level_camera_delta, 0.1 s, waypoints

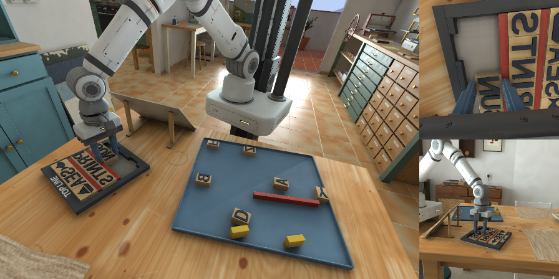R -286 424 468, 0 100 0, -62 0 -79, 41. Base. Camera 460, 5 59 80, 100 -8 0

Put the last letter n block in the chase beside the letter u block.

R500497501500499500501 B500500500
